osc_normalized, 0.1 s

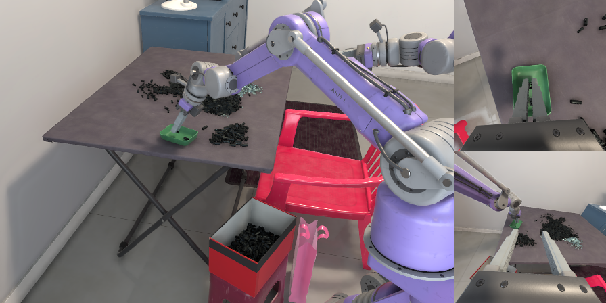R 455 -98 954, 76 59 -28, 63 -77 8, 52. L 732 231 696, 41 23 -88, 48 -88 0, 6. Camera -298 734 1328, 70 -48 -53, -55 -83 3

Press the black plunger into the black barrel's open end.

[0.004, 0.077, -0.076, -0.027, 0.076, 0.024, 0.53, -0.066, -0.041, 0.051, -0.037, 0.043, 0.025, 0.83]
